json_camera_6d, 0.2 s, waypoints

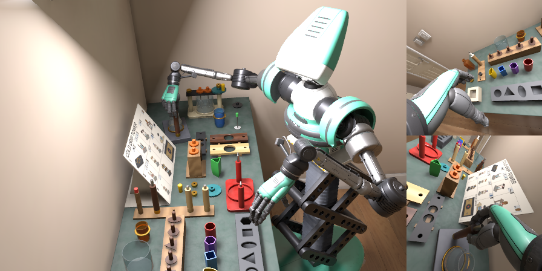R -137 -111 2143, 8 83 55, -29 55 -79, 21, tips 15 29 124, 24 65 126, 6 65 125, -10 40 65, -21 39 60. L 200 225 1313, 8 84 54, 91 -28 31, 96, tips 15 12 123, 21 -106 124, 4 -106 125, -12 -107 122, -28 -104 102. Base. Camera 1226, -8 -84 -54
{"right": {"position": [-0.137, -0.111, 2.143], "rotation": [0.953, 0.099, -0.287, -0.294, 0.545, -0.785], "gripper": 0.021, "thumb": [0.015, 0.029, 0.124], "index": [0.024, 0.065, 0.126], "middle": [0.006, 0.065, 0.125], "ring": [-0.010, 0.040, 0.065], "little": [-0.021, 0.039, 0.060]}, "left": {"position": [0.200, 0.225, 1.313], "rotation": [-0.408, -0.471, 0.782, 0.910, -0.281, 0.305], "gripper": 0.096, "thumb": [0.015, 0.012, 0.123], "index": [0.021, -0.106, 0.124], "middle": [0.004, -0.106, 0.125], "ring": [-0.012, -0.107, 0.122], "little": [-0.028, -0.104, 0.102]}, "base": [0.000, 0.000, 0.000]}

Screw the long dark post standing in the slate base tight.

{"right": {"position": [-0.137, -0.113, 2.144], "rotation": [0.978, 0.043, -0.204, -0.193, 0.551, -0.812], "gripper": 0.005, "thumb": [0.015, 0.034, 0.123], "index": [0.023, 0.061, 0.125], "middle": [0.006, 0.063, 0.124], "ring": [-0.010, 0.040, 0.066], "little": [-0.021, 0.039, 0.059]}, "left": {"position": [0.200, 0.225, 1.313], "rotation": [-0.408, -0.472, 0.782, 0.910, -0.282, 0.305], "gripper": 0.096, "thumb": [0.015, 0.012, 0.123], "index": [0.021, -0.106, 0.124], "middle": [0.004, -0.106, 0.125], "ring": [-0.012, -0.107, 0.122], "little": [-0.028, -0.104, 0.102]}, "base": [0.000, 0.000, 0.000]}
